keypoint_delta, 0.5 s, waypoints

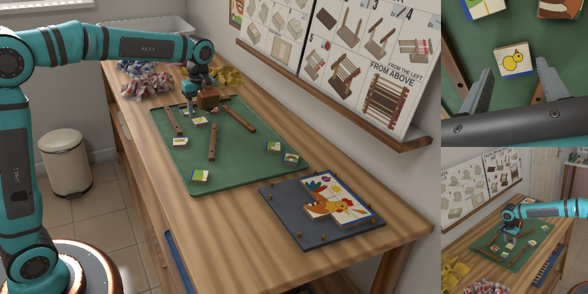R -72 598 1140, 0 100 -1, 92 0 39, 56. Camera 646, 0 55 84, 100 0 0

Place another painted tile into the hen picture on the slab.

R500528497501500502501500501
